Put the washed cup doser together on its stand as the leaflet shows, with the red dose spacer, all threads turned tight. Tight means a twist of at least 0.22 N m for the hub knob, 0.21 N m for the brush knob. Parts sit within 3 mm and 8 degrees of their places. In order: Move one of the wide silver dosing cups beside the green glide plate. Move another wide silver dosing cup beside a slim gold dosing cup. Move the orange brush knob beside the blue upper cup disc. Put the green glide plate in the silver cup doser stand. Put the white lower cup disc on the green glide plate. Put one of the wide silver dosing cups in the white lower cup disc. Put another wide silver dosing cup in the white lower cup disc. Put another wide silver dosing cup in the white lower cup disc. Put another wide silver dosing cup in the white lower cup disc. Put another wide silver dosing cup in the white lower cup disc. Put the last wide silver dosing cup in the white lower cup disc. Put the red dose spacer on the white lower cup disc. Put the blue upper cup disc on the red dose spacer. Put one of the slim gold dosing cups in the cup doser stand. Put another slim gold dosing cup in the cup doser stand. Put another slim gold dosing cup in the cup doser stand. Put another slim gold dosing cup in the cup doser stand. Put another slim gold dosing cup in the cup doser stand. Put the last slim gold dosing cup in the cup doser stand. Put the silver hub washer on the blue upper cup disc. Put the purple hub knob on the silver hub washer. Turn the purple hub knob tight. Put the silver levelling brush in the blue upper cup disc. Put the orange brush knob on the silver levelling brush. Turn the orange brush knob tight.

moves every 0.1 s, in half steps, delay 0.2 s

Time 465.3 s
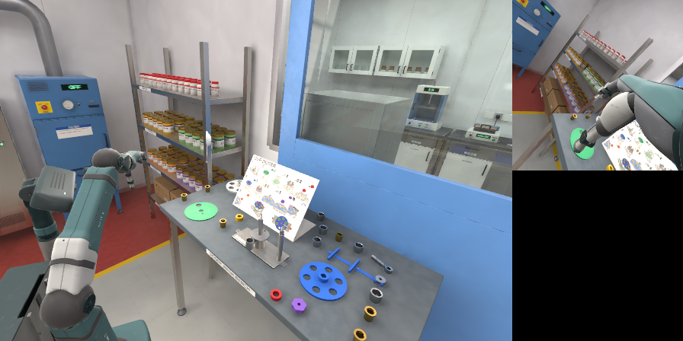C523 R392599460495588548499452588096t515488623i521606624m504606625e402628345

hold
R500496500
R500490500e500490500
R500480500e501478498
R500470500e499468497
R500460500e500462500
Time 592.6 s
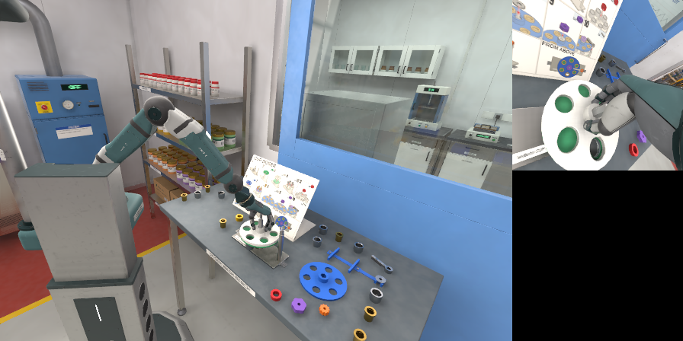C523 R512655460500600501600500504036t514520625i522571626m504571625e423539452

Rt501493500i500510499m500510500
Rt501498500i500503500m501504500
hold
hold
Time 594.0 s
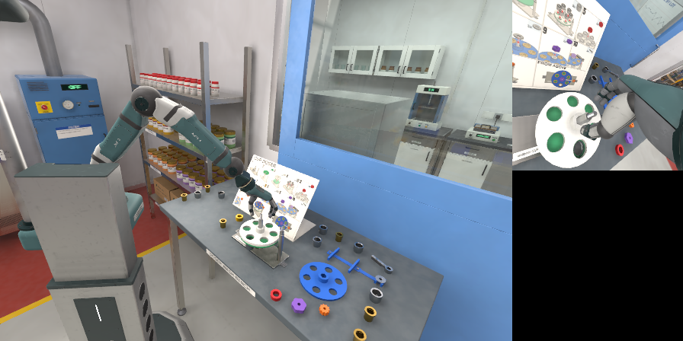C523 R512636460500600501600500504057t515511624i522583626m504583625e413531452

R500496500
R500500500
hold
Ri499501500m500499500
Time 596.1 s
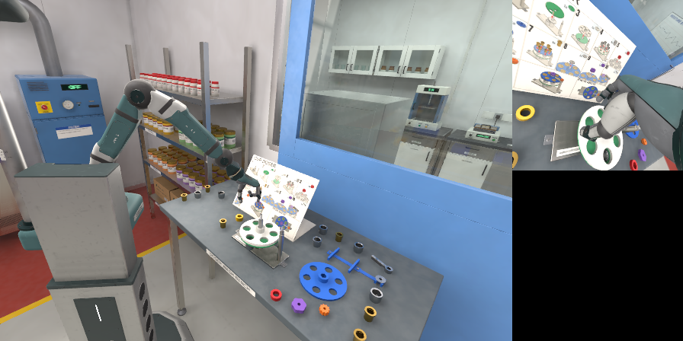C523 R498637486500600500597500523040t515509624i516585625m506544574e406527459

R434532621502472501500t500508500i500493500m500500499
R434532621502472501500t500501500i500501500m500499500
R434532621502472501500t500499500
R434532621502472501500
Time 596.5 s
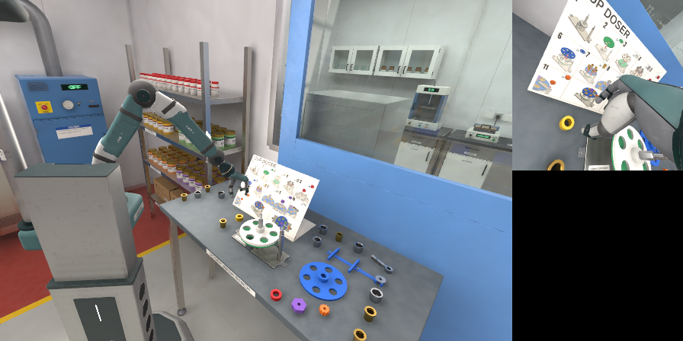C523 R485644510500600500591500542033t515514624i516579626m506544574e405528467

R434534621500472500500
R433532623500472500500
R434532621502474501500
R434538615502476501500
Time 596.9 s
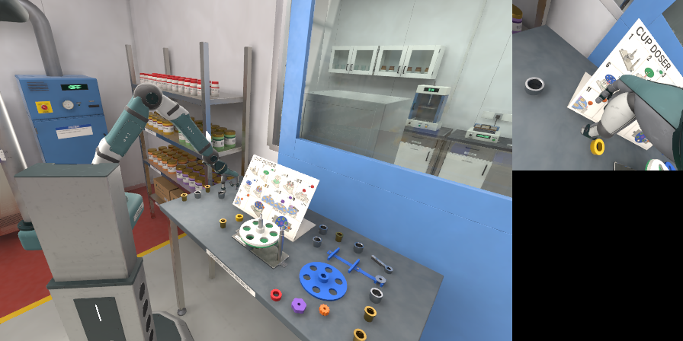C523 R472651534500600500580500560036t515511624i516582626m506543574e404531478

R441548605502478501500
R455554581500482500500
R472554551500490500500
R484538524502496501500
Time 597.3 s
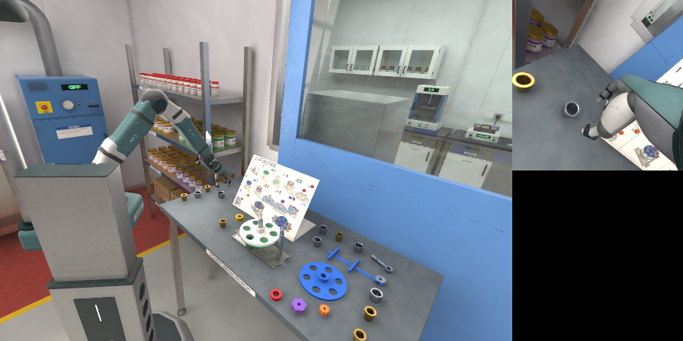C523 R459661558500600499567500574036t515511624i516582626m506543574e405540493

R491518509
R496504503
hold
hold
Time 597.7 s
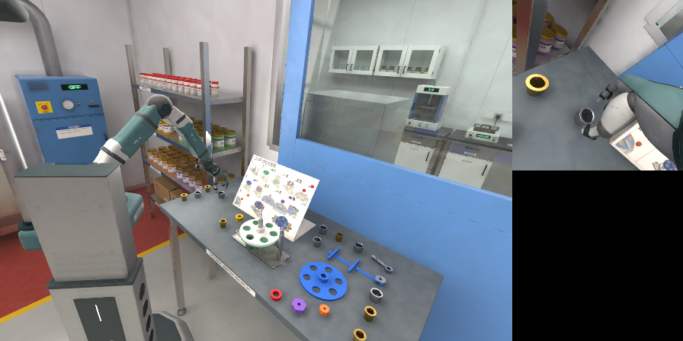C523 R457666561500600500566500575036t515511624i516582626m506543574e406543497

R500514500t500505500i500495500
R500526500
R502530501t500505500i500495500
R500528500t500504500i500495500
R501516498t500504500i500495500
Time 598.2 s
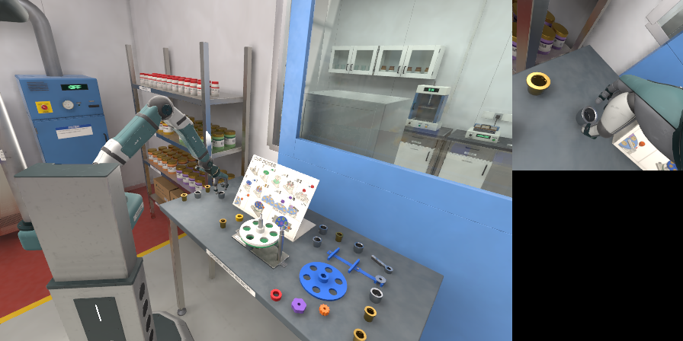C523 R457670561500600500566500575030t515515624i516577626m506543574e407546499

Rt500504500i500495500
Rt500504500i500495500
Rt499504500i499495500
Rt499505500i499495500
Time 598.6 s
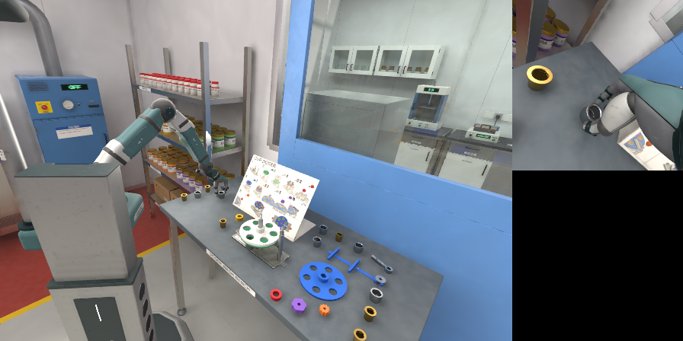C523 R457673561500600500566500575024t516519624i516573626m506543574e408547500

Rt500502499i500497499
R500496500t501506499i501493498m500501498
R500490500t501510498i502489497m501500497
R500470500t501511498i501490498
R505448494500502500500t501512498i501490498m500500497
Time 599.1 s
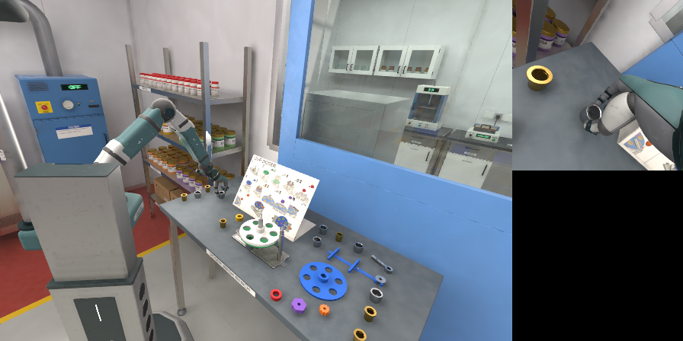C523 R457672561500600500566500575020t515521624i515569625m506543573e408547499

R524434469500508500500m500500497
R542432440500514500500t500511498m500500497
R560444416500520500500m500500497
R571462401500524500500
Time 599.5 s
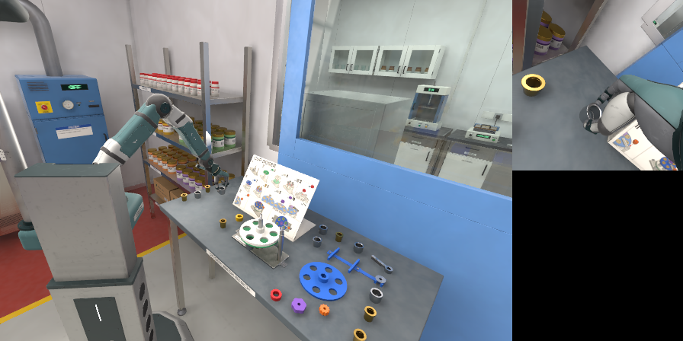C523 R460661556500600500569500572019t515522624i515569625m506543569e405539491

R578472396500526500500t501510498m500500497
R579472394500526500500
R578470391498526499500
R579470389497526501500m500501498
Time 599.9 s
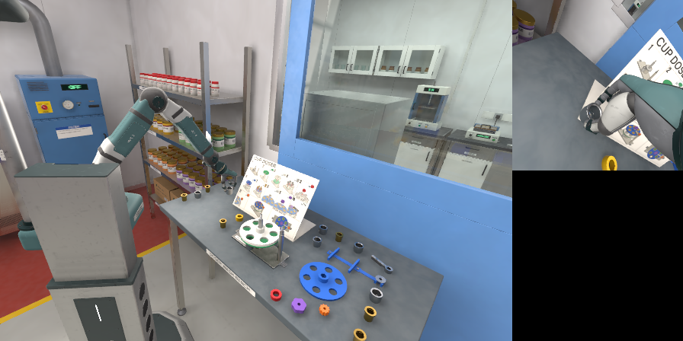C523 R475653536500600501581500559019t515522624i515569625m506543566e408534480

R581472390498526499500
R581470390500526500500
R579470389500526500500
R580470387498526499500
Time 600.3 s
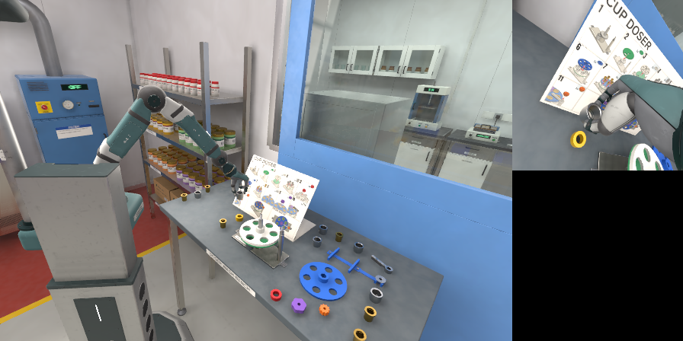C523 R489648517500600500589500545020t515522624i515569625m507544564e410532473

R580472387498524499500
R579472389498524499500
R577472388498522499500
R574480391498522499500
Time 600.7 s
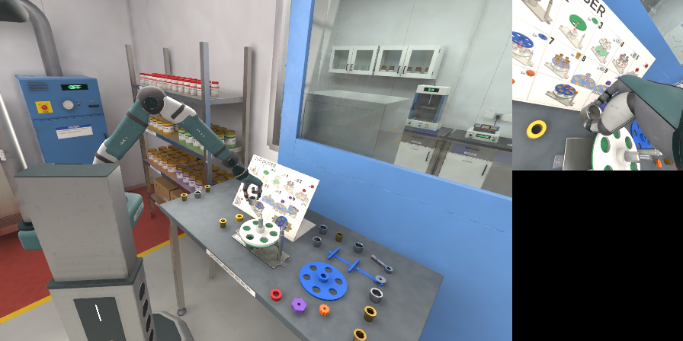C523 R507641492500600500597500526020t515522624i515569625m507544563e415533462

R558514415500516500500
R541548442500512500500
R522560468
R506550487
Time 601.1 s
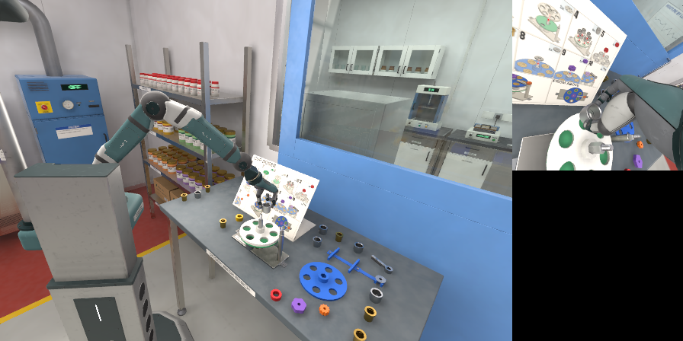C523 R520641473499600500599501512020t515522624i515569625m507544563e422538457

R500528496499500497500
hold
hold
hold
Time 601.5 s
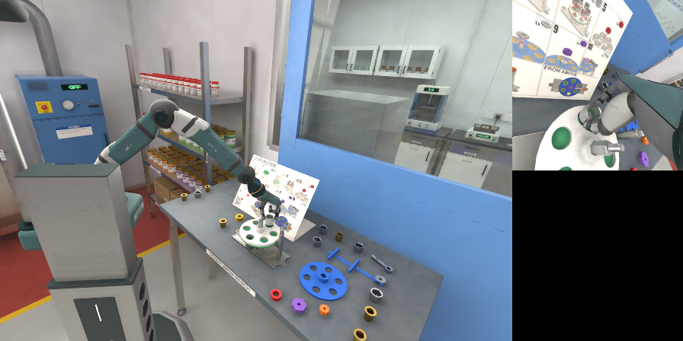C523 R522649470500600500599500510020t515522624i515569625m507544563e426542456

hold
R500502500
R500506500498498499500
R500516500
R500524500
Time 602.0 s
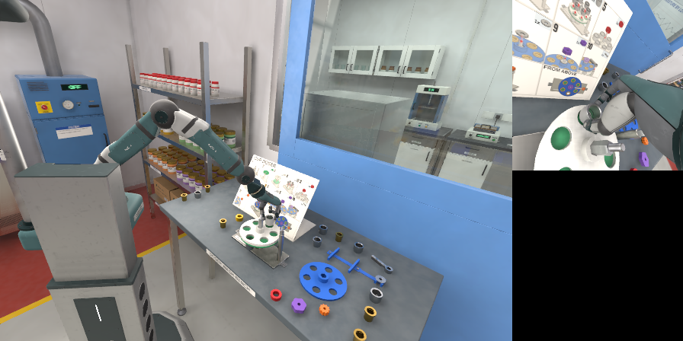C523 R522650470500600500599500511020t515522624i515569625m507544563e426542456

R500520500
hold
hold
Rt500508498i501492498
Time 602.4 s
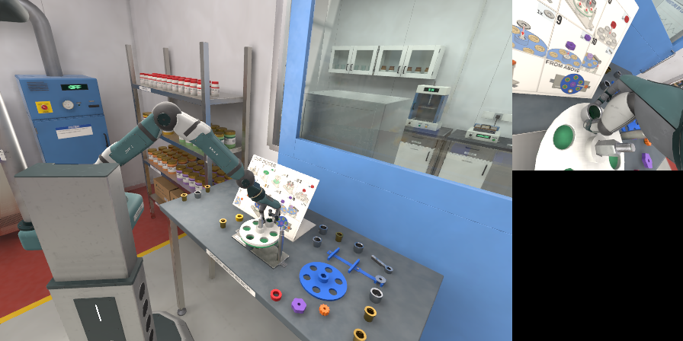C523 R522654470500600499599500511020t515522624i515569625m507544563e427544456

Rt500503500i500497500
Rt500499500i500501500
Rt500497500i500503500
Rt500495500i500505500
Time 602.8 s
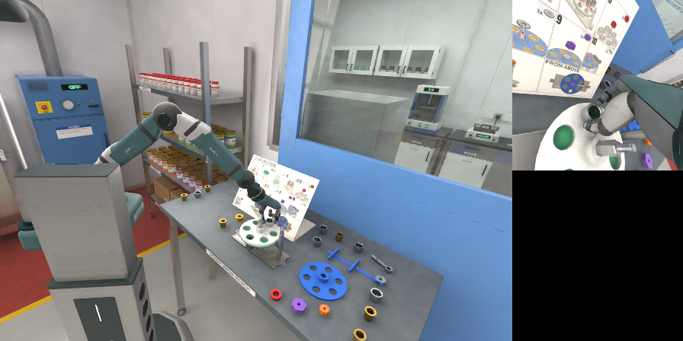C523 R522654470500600499599500511020t515521624i515569625m507544563e427544456

Rt500489500i500513500m500499505
Rt500492500i500510500m500499507
Rm500499507
Rt500499500m500500506
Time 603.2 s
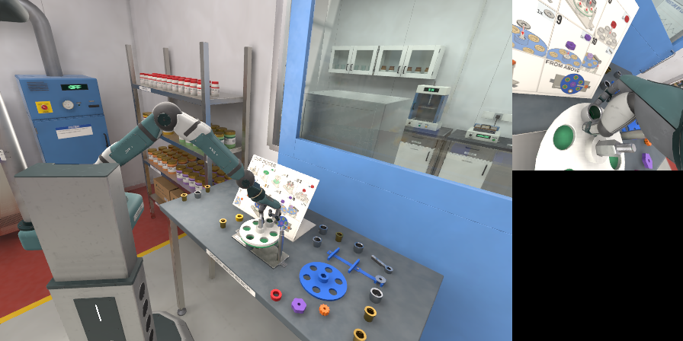C523 R522654470500600499599500511029t515516624i515576626m507544564e427544456

hold
R500498500m500501503
hold
R500496500
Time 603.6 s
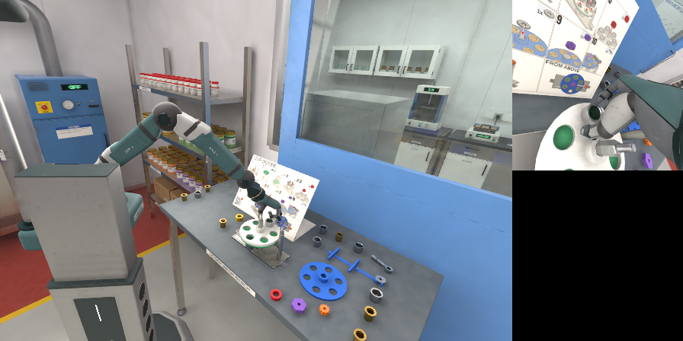C523 R522654470500600499599500511037t515511624i515582626m507543573e427544456

R500494500
R500488500
R499468502
R493448506
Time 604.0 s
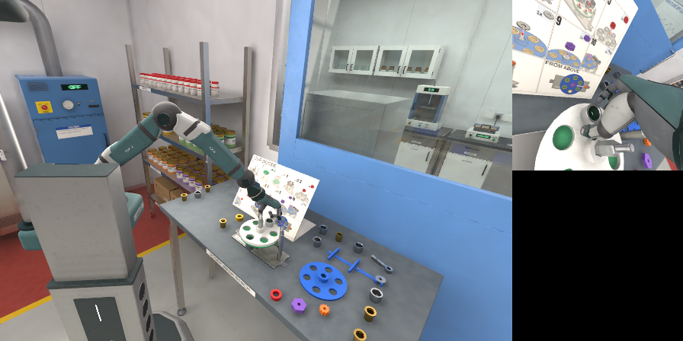C523 R522653470500600499599500511037t515511624i515582626m507544574e427543456

R467446528500494500500
R436458556499488502500
R414486579499484502500
R403514589500480500500
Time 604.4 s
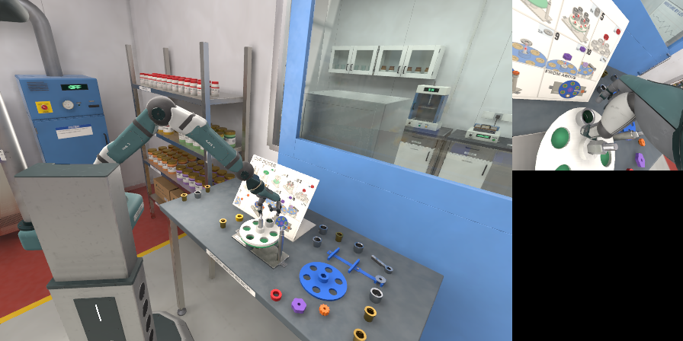C523 R518643474501600500599499514037t515511624i515582626m506544574e419535458

R398528593500478500500
R395530596501476503500
R394530598501476503500
R394530598502474501500
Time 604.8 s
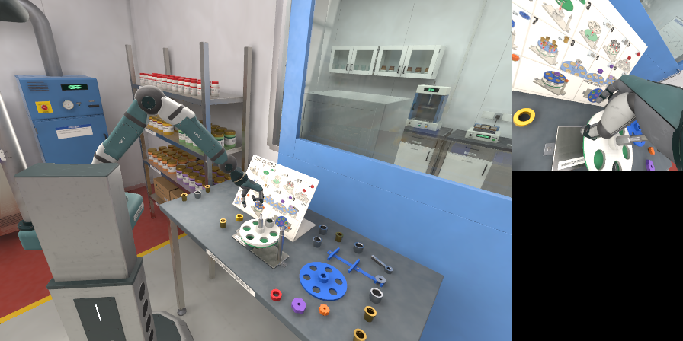C523 R500645490501600499596499527037t515511624i515582626m506544574e412531462

R396528599500472500500
R393528600500470500500
R393530600501470503500
R392530602501470503500
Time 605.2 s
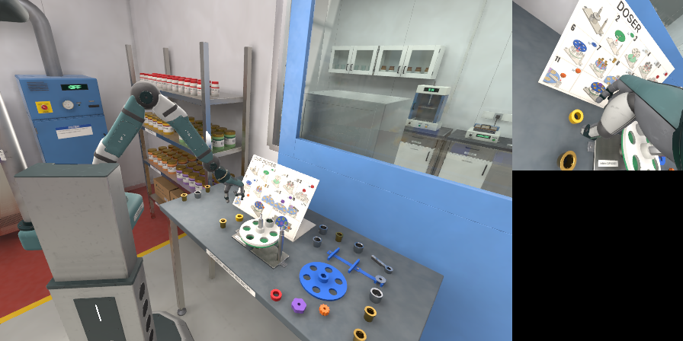C523 R479651509501600499590500545037t515511624i515582626m507544574e405529470

R392530602502468501500
R390530601502468501500
R388530600502468501500
R389530598502466501500
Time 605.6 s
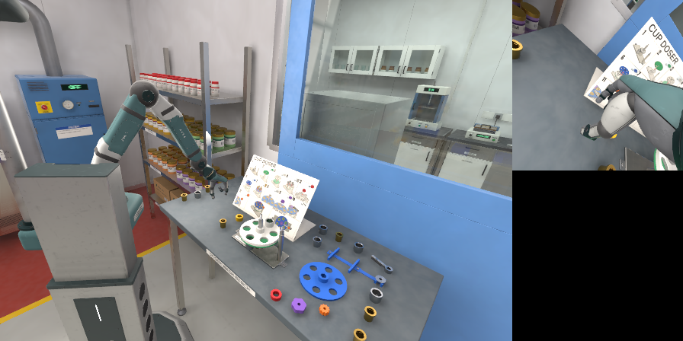C523 R457657529501600500577500563037t515511624i515582626m507544574e401529479

R395530596500468500500
R402526591501470503500
R420520571501478503500
R443514550502484501500
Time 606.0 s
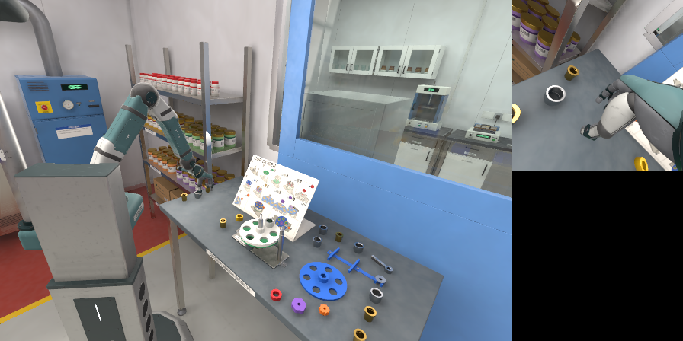C523 R436663548501600500560500580037t515511624i515582626m507544574e396533490

R467508528
hold
hold
hold
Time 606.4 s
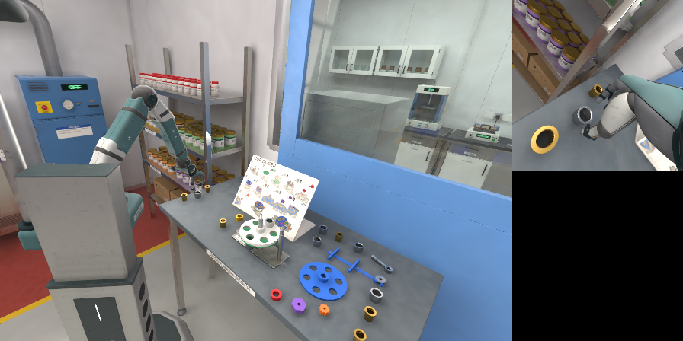C523 R424666559500600500550500587037t515511624i515582626m506544574e392535497

R497514501t500505500i500495500
R498526499
R500530500i500495500
R501526498t500504500i500495500
